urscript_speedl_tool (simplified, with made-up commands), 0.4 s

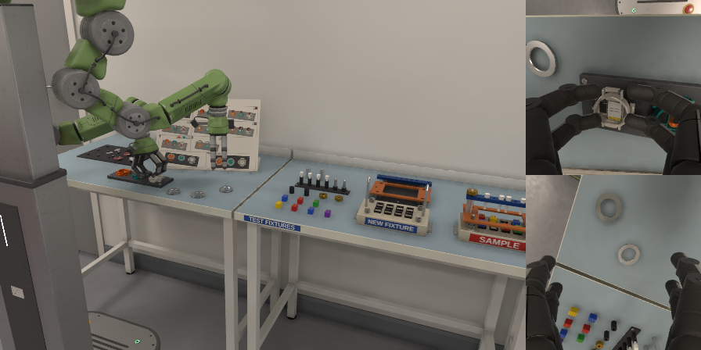R -144 477 1413, 0 100 0, -9 0 100, 126, tips 18 -74 147, 18 74 147, -18 74 147, -18 -74 147. L -400 583 1501, 20 97 -11, -90 22 36, 26, tips 19 21 131, 18 -21 131, -18 -21 131, -18 21 131. Base. Camera 612, 0 36 93, 100 -1 0

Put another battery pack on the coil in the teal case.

right: speedl(in_tool([0.000, 0.000, 0.000, 0.00, 0.00, 0.00]), a=5)
right: rq_move(0)
right: set_thumb([0.000, 0.000, 0.000])
right: set_index([0.000, 0.000, 0.000])
right: set_middle([0.000, 0.000, 0.000])
right: set_ring([0.000, 0.000, 0.000])
left: speedl(in_tool([-0.044, 0.045, -0.074, -0.02, -0.07, -0.03]), a=5)
left: rq_move(213)
left: set_thumb([0.000, -0.003, -0.003])
left: set_index([0.000, 0.005, -0.003])
left: set_middle([0.000, 0.006, -0.003])
left: set_ring([0.000, -0.006, -0.003])
set_base([0.000, 0.000, 0.000])
